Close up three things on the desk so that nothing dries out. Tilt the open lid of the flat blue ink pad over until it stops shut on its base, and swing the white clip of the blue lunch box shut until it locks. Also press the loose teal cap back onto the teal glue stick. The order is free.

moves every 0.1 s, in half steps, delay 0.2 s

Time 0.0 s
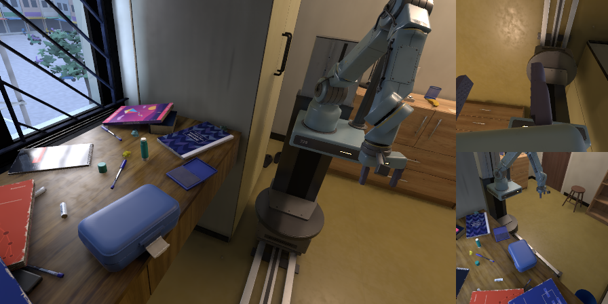C532 R604601385508599491401509510072e621496448

hold
R500494500
R500480500e500482500
R500464500e500464500
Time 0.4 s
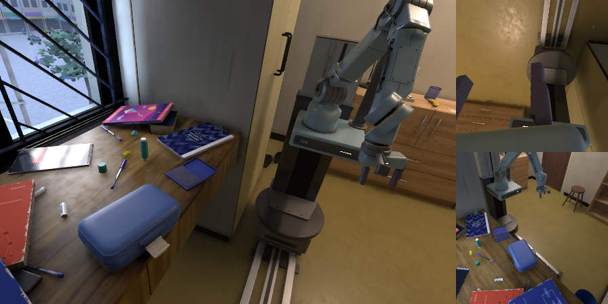C532 R604600385508599491401509510072e621496448

R500454500e500456500
R500454500e502456502
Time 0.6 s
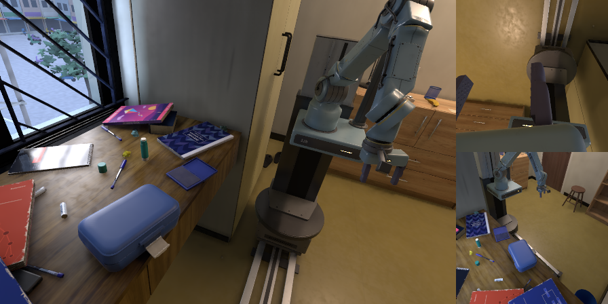C532 R604596385508599491401509510072e621492448

R500458500e500458500
R500472500e499464496
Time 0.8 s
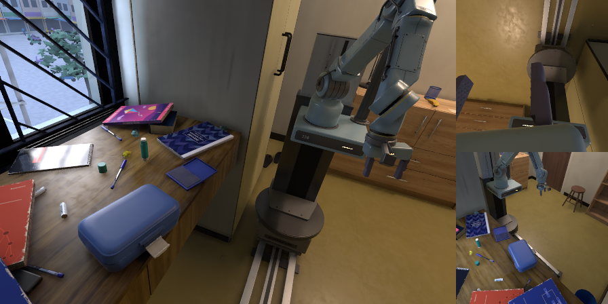C532 R604591385508599491401509510072e621487448

R500490500
hold
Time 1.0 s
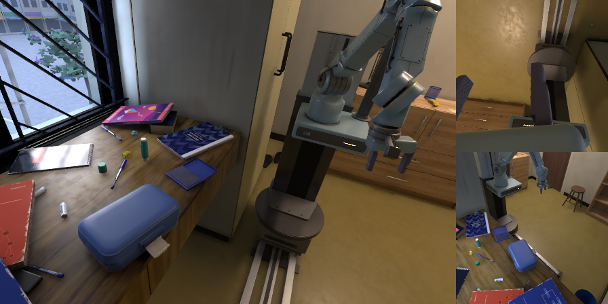C532 R604587385508599491401509510072e621483448

hold
hold
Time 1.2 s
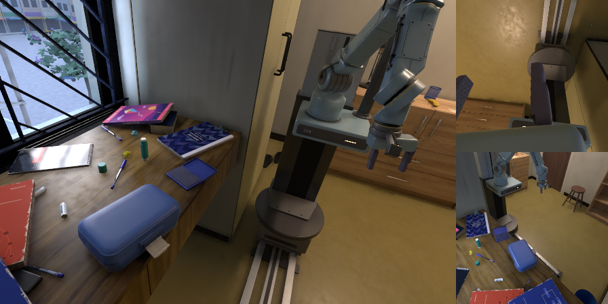C532 R604588385508599491401509510072e621483447

R500498500
B501500500
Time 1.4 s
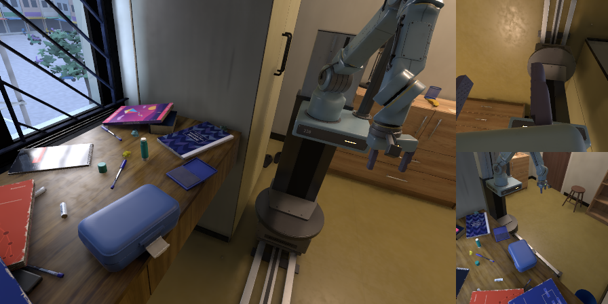C532 R604587385508599491401509510072e621483448

B508500500
B521500500
B535500500
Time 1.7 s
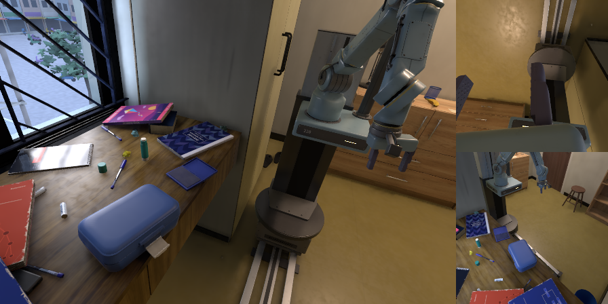C532 R604587385508599491401509510072e621483447

B547500500
B554500500
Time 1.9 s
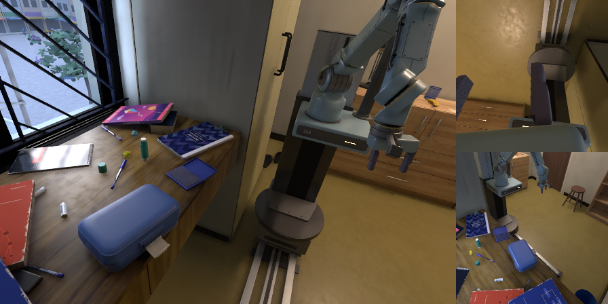C532 R602587380508599491401508510072e618483440

B559500500
B558500499
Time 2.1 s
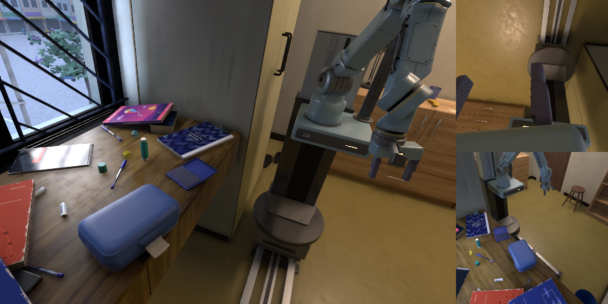C532 R598587370508599491401508510072e614483429

B554500499
B547500500
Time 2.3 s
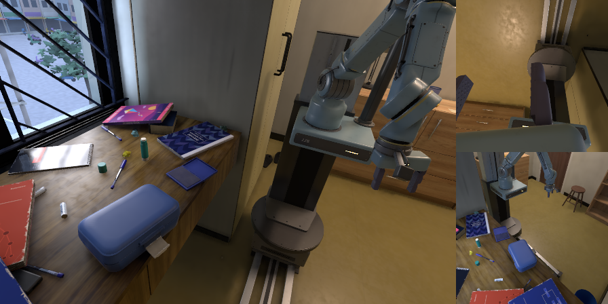C532 R593587357508599491401509510072e609483417

B538500500
B524500500
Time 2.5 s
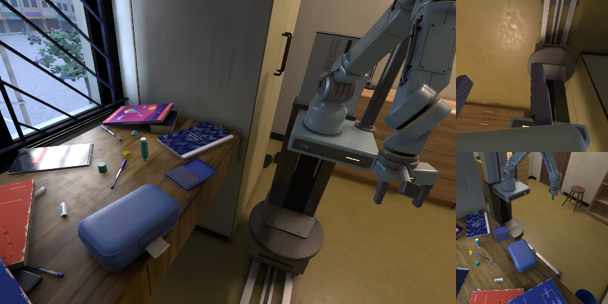C532 R589587347508599491401509510072e605483407

B509500500
hold
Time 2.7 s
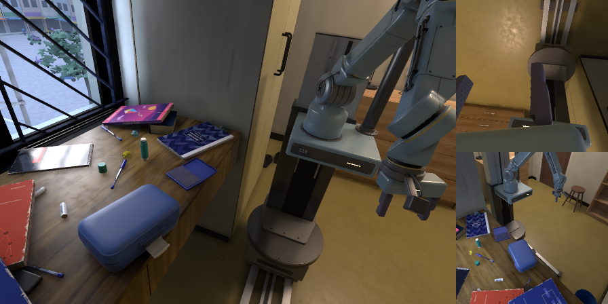C532 R586588339508599491401509510072e603483401

hold
hold
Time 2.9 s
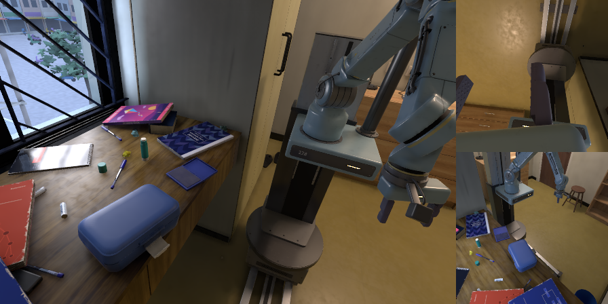C532 R586587338508599491401509510072e603483401

hold
hold
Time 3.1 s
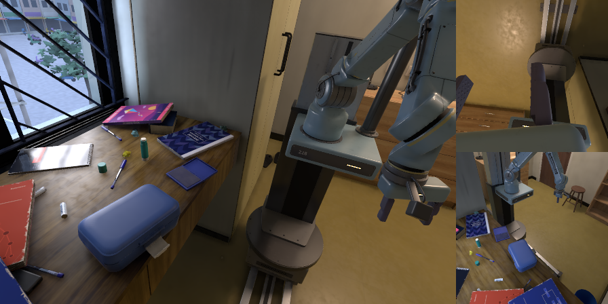C532 R586587339508599491401509510072e603483401

R481504520495514497473
R461508541488528491500
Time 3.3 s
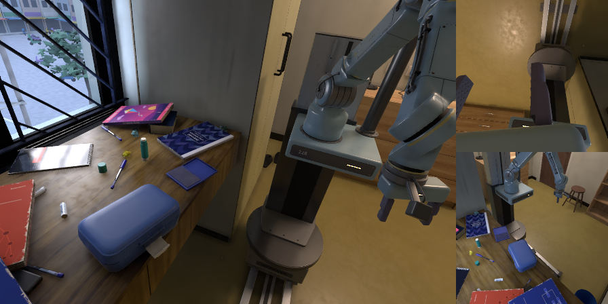C532 R586587339508599491401509510072e603483401

R450508551486534491500
R452508551488534491500
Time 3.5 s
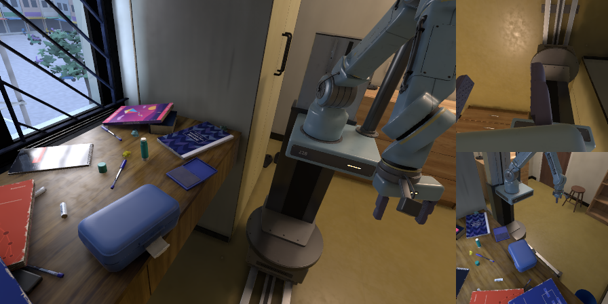C532 R582588343509599486403512519061e600481404

R454508551490534492500
R452510553490534492500
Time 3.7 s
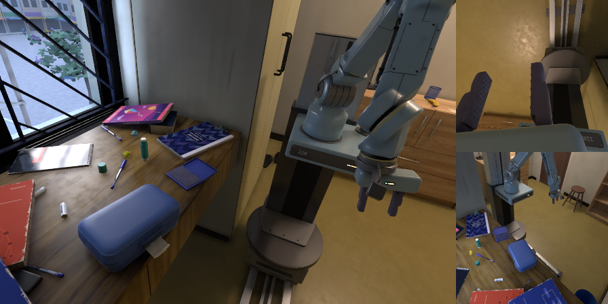C532 R577589348511597480407517531045e595478407

R450510553492536492500
R450510553493536494500
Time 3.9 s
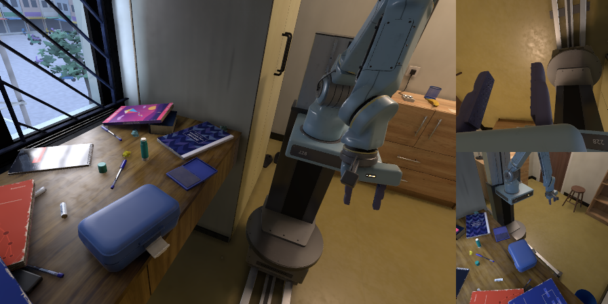C532 R571590354511596475412521543045e590476411

R449510554495536495500
R449512554495536495500
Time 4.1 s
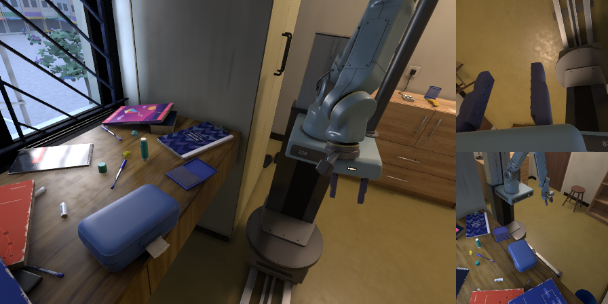C532 R566591360509595471419524554045e586475414

R447512554497538497500
R447512556498538498500e454494533
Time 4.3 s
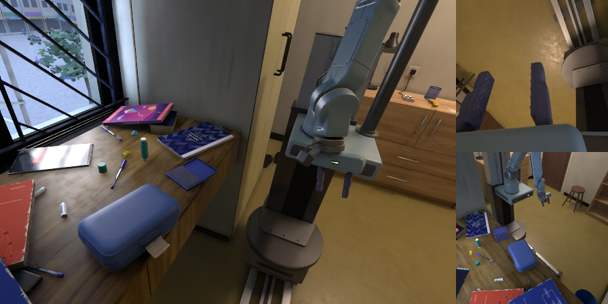C532 R560592365507594468428527564045e581474417

R449512556498538500500e452496535
R445512558498538500500
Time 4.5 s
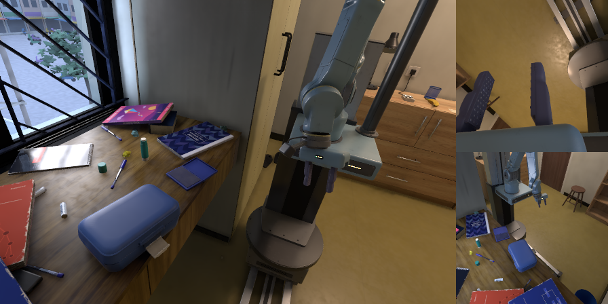C532 R555594371503594467438528573045e576474420

R449512556500536500500
R448514558502538502500
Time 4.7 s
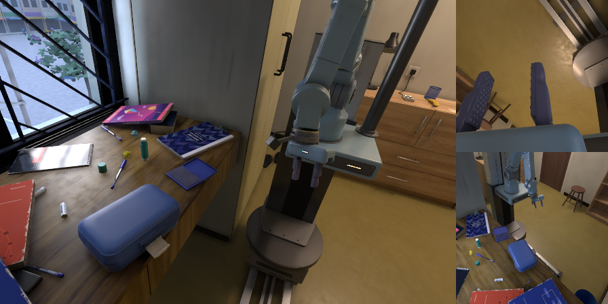C532 R549595378498594466449528581045e571473424

R446514558502538502500e497504497
R447514556501536504500
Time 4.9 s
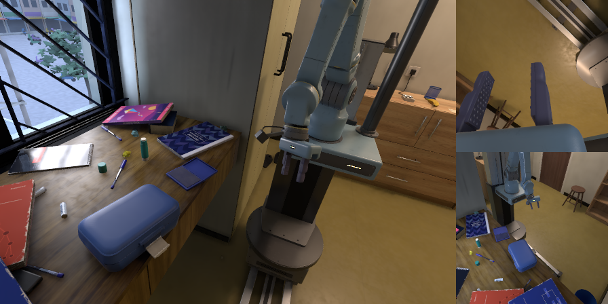C532 R543596384493594467461528588045e568474426

R447514554503536507500
R447512556503538507500
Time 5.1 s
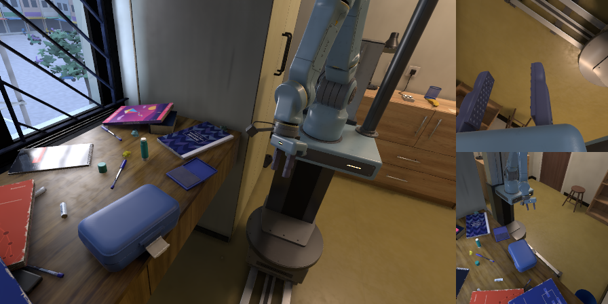C532 R537598390487594469473527592045e569474425

R447514556503538507500
R449514556504536509500
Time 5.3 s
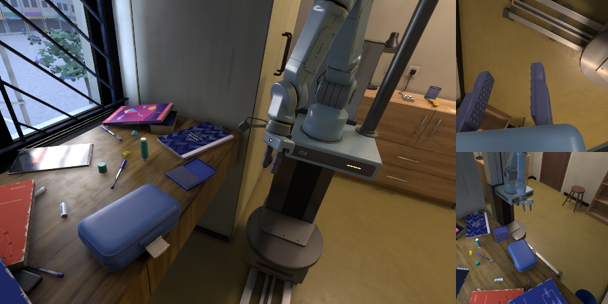C532 R531599396481594472486526596045e569475422

R449514554504534511500
R449514556503536513500
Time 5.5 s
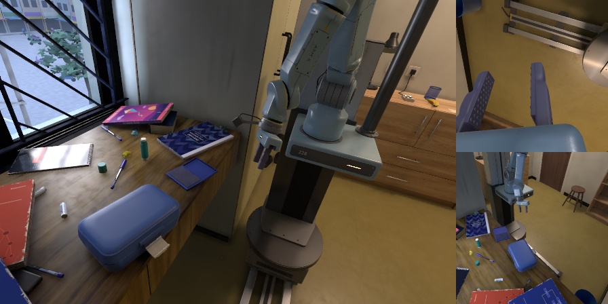C532 R526601402474594476498524597045e569477419

R449516554505536513500
R449516554505536513500
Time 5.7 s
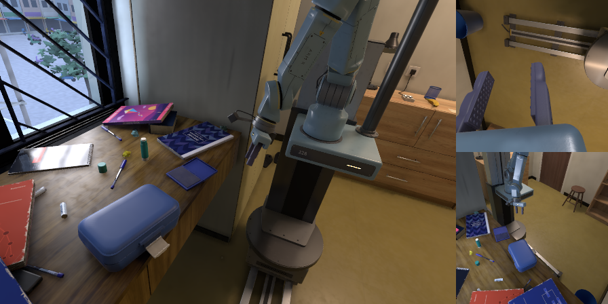C532 R520603408467593481510523597045e569480414

R452516553503534515500
R452518553502534517500
